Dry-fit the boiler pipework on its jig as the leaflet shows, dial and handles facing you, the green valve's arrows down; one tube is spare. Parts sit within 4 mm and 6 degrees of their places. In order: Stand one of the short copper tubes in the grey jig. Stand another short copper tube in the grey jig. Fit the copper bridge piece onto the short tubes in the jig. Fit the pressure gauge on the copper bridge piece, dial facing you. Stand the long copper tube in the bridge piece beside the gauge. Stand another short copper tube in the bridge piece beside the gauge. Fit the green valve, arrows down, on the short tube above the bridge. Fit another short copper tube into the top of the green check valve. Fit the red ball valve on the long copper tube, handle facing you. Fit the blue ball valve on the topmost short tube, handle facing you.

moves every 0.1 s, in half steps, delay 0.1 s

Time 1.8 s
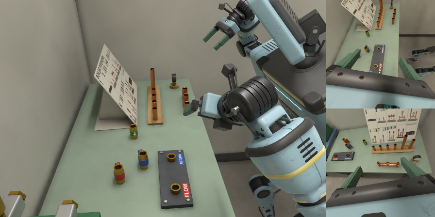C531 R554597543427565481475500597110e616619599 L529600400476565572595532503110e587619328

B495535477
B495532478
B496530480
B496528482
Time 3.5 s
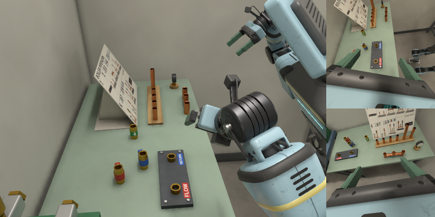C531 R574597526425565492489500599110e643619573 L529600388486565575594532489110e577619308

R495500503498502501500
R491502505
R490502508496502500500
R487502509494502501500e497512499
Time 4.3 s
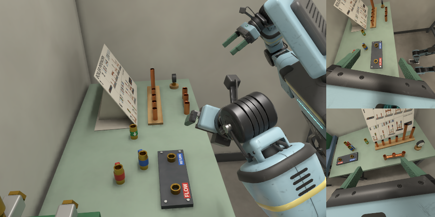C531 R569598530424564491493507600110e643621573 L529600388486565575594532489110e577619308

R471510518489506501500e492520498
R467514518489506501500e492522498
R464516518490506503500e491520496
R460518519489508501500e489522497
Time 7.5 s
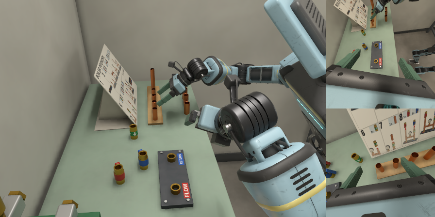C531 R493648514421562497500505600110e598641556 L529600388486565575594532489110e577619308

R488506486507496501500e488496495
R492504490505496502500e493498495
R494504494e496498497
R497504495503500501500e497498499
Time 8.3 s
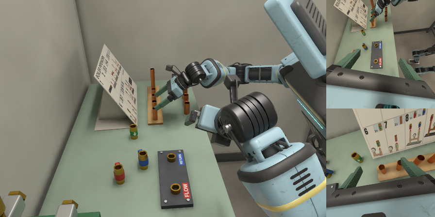C531 R491649511421561498498500600110e594639554 L529600388486565575594532489110e577619308

R497512499500500500460 L521500475500500491500
R496524497500500500460 L544500446500500484500
R495530496500500500460 L559502424499500478500
R492530498500500500460 L568502417499502473500
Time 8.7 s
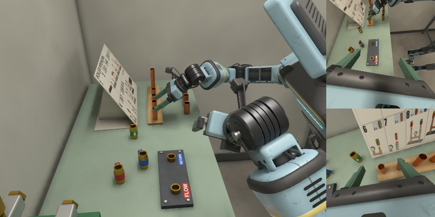C531 R490653510421561498498500600086e595640554 L535600380491566575596525490110e580619304

R487536501500500500465 L570500416499502473500
R482540501 L566502420497500474500
R481536499 L555500433497500479500
R484526500 L541500450500502484500
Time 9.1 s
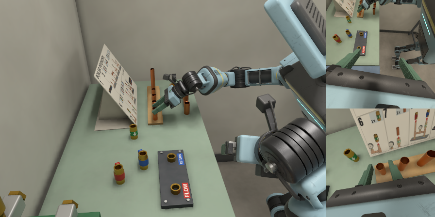C531 R487661510421561498498500600043e594644552 L550601362504567574599506490110e593618294

R491514500 L524500473500502491500
hold
L500500500499500498500
hold
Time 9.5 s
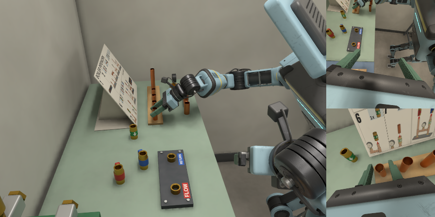C531 R485663510421561498498500600043e594645551 L554600358508567574599500489110e598618291

hold
R500500500500500500460
R500500500500500500460
R500500500500500500462
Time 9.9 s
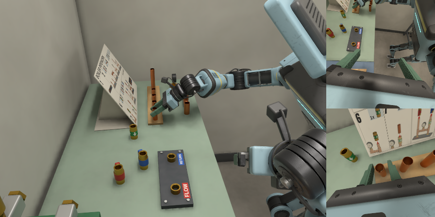C531 R485663510421561498498500600031e594645551 L554600357508567574599500489110e598618291

hold
hold
hold
R501474497
R503450489
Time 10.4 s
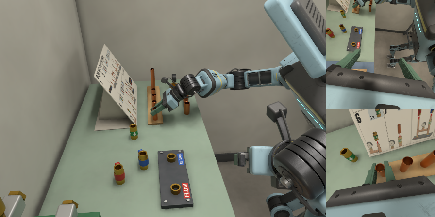C531 R485663510421561499498500600021e594645551 L554600357508567574599500489110e598618291

R512450455500494500500
R520466416497488499500
R525476400500486500500e470502475
R526482394500484500500e468502472
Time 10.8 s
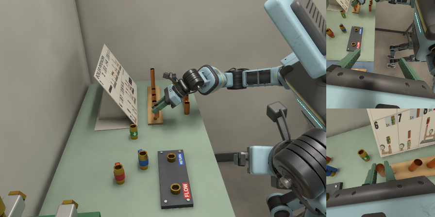C531 R488653498421561494493500600021e590644549 L554600357508567574599500489110e598618291

R527484392500484500500
R527486392500484500500
R527488392500484500500
R527488392500484500500
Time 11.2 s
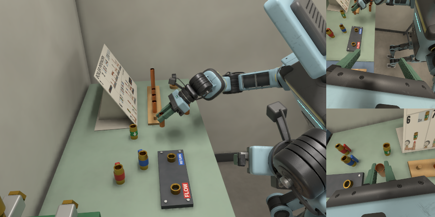C531 R494650474422561485480500598021e582645541 L554600357508567574599500489110e598618291

R527488392500484500500
R529492391500486500500
R529494391498486501500e466502439
R527496392498484501500
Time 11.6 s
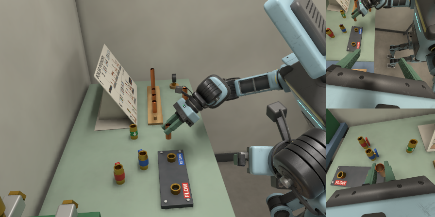C531 R501648450424561476470500595021e574647528 L554600357508567574599500489110e598618291

R527498392499484498500
R529500391500484500500
R527504392500484500500
R527508392500484500500
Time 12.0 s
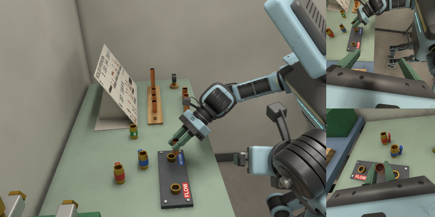C531 R507648426428561467458500591021e568647513 L554601357508567574599500489110e598618291

R527508392500484500500
R528510393500484500500
R528512398498484501500
R525514409498484501500
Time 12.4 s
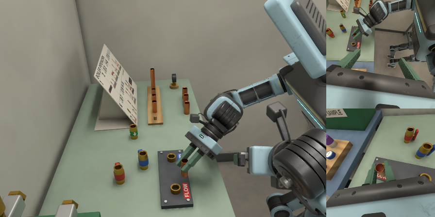C531 R513650402432561459448500585021e565648496 L554601357508567574599500489110e598618291

R518520433e499498457
R512522459
R506516481
hold
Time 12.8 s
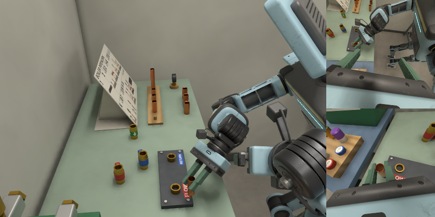C531 R516654389435561455443500582021e564648486 L554600357508567574599500489110e598618291

hold
R500500500
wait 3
R485500515
R466502530
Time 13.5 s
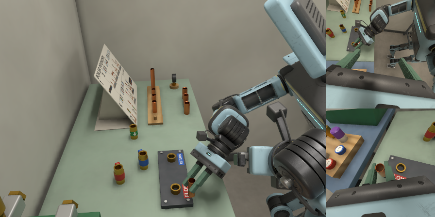C531 R516654389435560455443500582021e565649485 L554600357508567574599500489110e598618291

R456502540
R452504542502500499500
R464508534
R478512521
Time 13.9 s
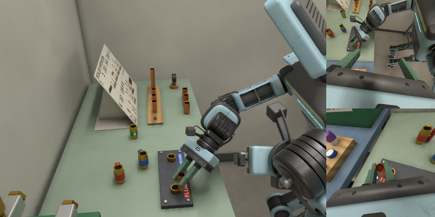C531 R508655397435561455443500582021e564648491 L554600357508567574599500489110e598618291

R488508511
hold
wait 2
R502502499
R499506498498500501500
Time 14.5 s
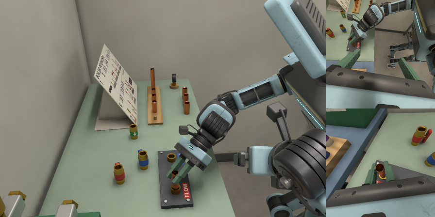C531 R504657400435561455443500582021e564648494 L554600357508567574599500489110e598618291

R499510498
R500512500
R500512500
R500514500
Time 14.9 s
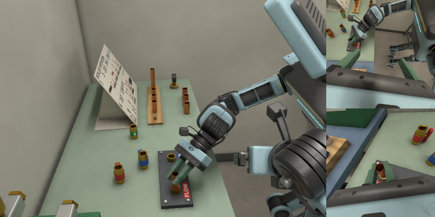C531 R504658400434560455443500582021e565649494 L554600358508567574599500489110e598618291

R499518498
R498520496
R499510498
R499510498
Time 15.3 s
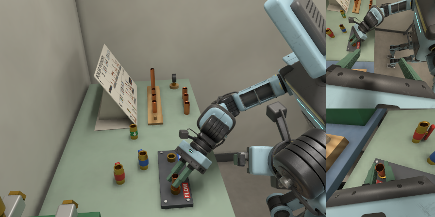C531 R504661400435561455443500582021e566650494 L554601358508567574599500489110e598618291

R499512498
R499512498
hold
R499506498
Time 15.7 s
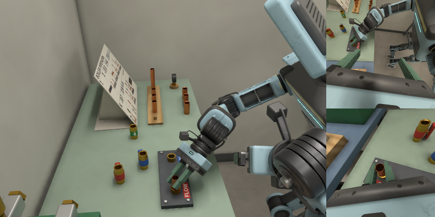C531 R505662400434560455443500582021e566651494 L554600358508567574599500489110e598618291

hold
hold
hold
R500500500500500500500
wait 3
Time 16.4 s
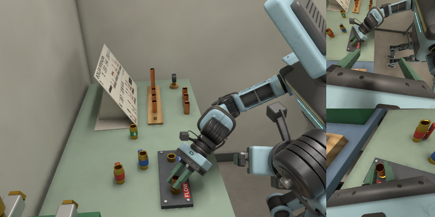C531 R505662400434560455443500582021e566651494 L554601357508567574599500489110e598618291

R500500500500500500523
hold
hold
hold
R504492503
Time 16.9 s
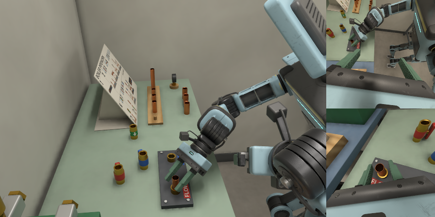C531 R505662400434560455443500582044e566651494 L554600357508567574599500489110e598618291

R511474508499500498500
R519452517
R525434532
R523430551500502500500
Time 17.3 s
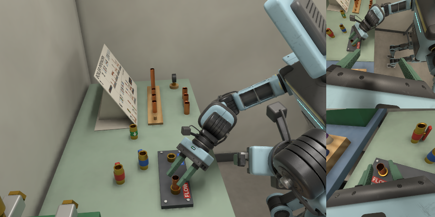C531 R507656402435561455443500582044e565649496 L554600357508567574599500489110e598618291

R510442577500510500500
R496462596502518499500
R487478605502520499500
R482488608500518500500
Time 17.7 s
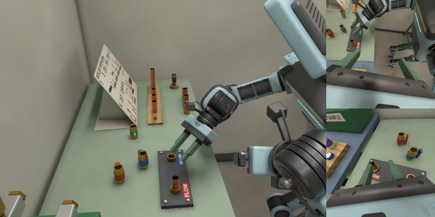C531 R509644417432561459449500586044e565645506 L554600357508567574599500489110e598618291

R480494609500518500500
R479496607501520497500e524490569
R479494607501520497500
R479496607500518500500
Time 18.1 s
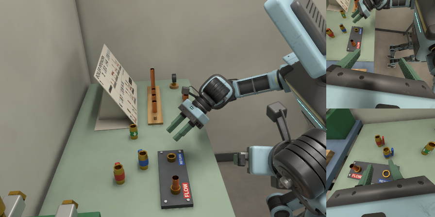C531 R505642441427561470462501592044e570645522 L554600357508567574599500489110e598618291

R480500609500518500500
R482500608502520499500
R481502606502520499500
R480506609500518500500
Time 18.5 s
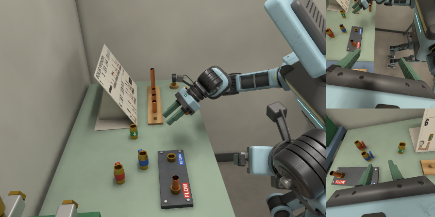C531 R501641465424562480476501597044e577643535 L554601358508567574599500489110e598618291

R480508609500518500500
R482508608502520499500e538486548
R481512606502520499500e538484545
R481514606500518500500
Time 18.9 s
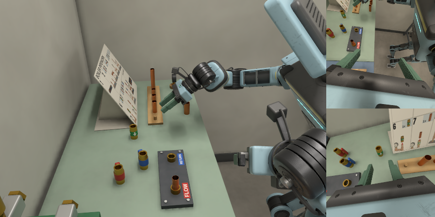C531 R497643489422562492490500599044e586641547 L554600357508567574599500489110e598618291

R482516608500518500500
R483518605500520500500
R484518595500520500500
R487522580500518500500
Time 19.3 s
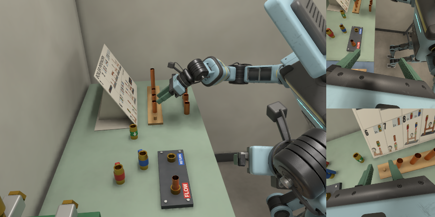C531 R493646512422562503504500600044e594639554 L554600358508567574599500489110e598618291

R490526556
R495524532
R499514514
hold
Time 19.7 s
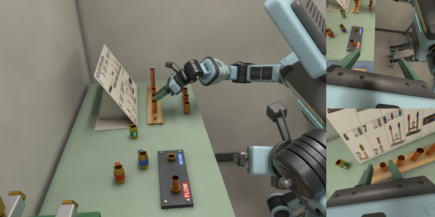C531 R491652526422562509512501599044e598639557 L554600357508567574599500489110e598618291

R500500500
hold
hold
R491516500
R480534502502500499500
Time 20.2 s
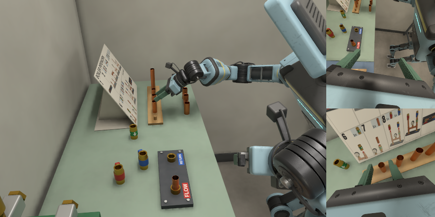C531 R491652526422562509512500599044e599639557 L554600357508567574599500489110e598618291

R479542503
R479540503
R483532502
R489522501
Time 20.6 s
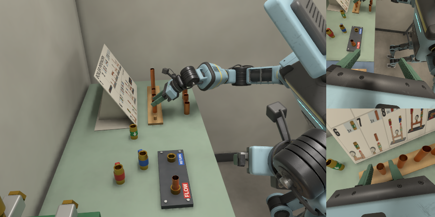C531 R486660527422562509512500599044e597643555 L554601357508567574599500489110e598618291

R494510501
hold
R500500500
R500500500500502500460
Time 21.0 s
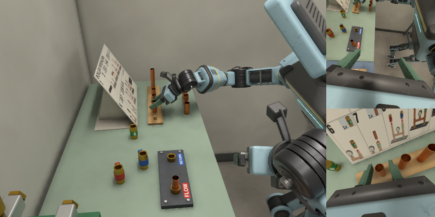C531 R485663527422562509512500599044e596644553 L554600357508567574599500489110e598618291

R500500500500502500460
R500500500500500500460
R500500500500500500473
hold
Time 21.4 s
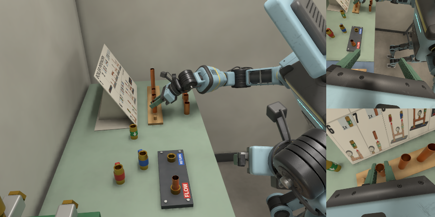C531 R485663527422562510512500599021e596644553 L554600357508567574599500489110e598618291

hold
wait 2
R501474497
R505450488500498500500e492478507
R518448458500490500500
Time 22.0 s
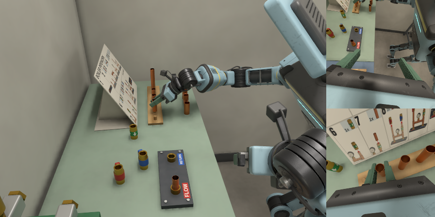C531 R485659527422562510512499599021e596643553 L554601358508567574599500489110e598618291

R532458421498482501500
R538468404500480500500
R541476400499478498500
R542480397499478498500
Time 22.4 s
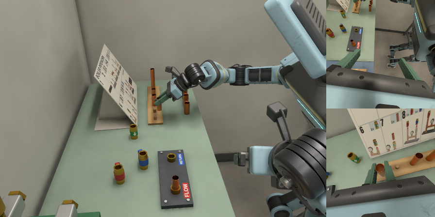C531 R492651510422562500500500600021e594641553 L554600357508567574599500489110e598618291

R542482395500478500500
R542488395500478500500e478506480
R542492395498478501500e476506477
R543496396500478500500
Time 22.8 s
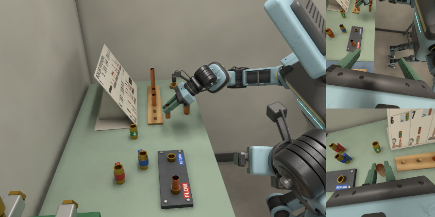C531 R501648487423562487483500599021e590643550 L554601357508567574599500489110e598618291

R543502396500478500500
R542506397500478500500
R543512396499476498500
R540514403497476499500
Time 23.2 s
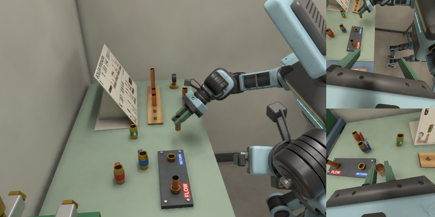C531 R511648463426562474467500594021e584646542 L554600357508567574599500489110e598618291

R536518416498478501500
R527522437500486500500
R517526461e494512481
R508518482
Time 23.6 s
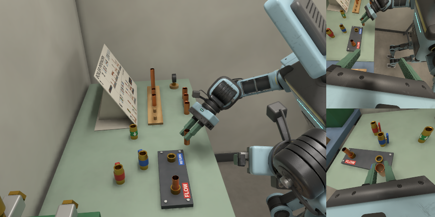C531 R518653447430562465455500589021e580651533 L554600357508567574599500489110e598618291

R502506495
hold
hold
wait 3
R478500489
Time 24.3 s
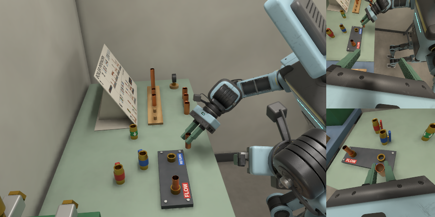C531 R518654446430562464455500589021e580652532 L554600357508567574599500489110e598618291

R456502478
R442504470
R440504469
R450506475499500503500
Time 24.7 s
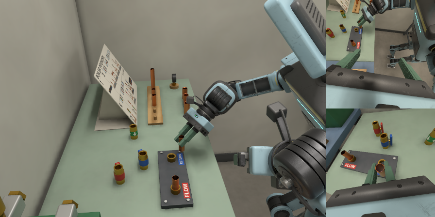C531 R510655442430563465455500589021e576651527 L554601357508567574599500489110e598618291

R466512484
R483510494
hold
hold
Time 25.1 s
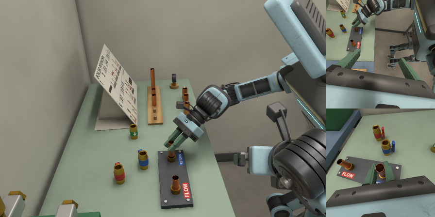C531 R502657438430562464455500589021e573651522 L554601357508567574599500489110e598618291

hold
R500500500
R501502497502500499500
R501504497
R500506500
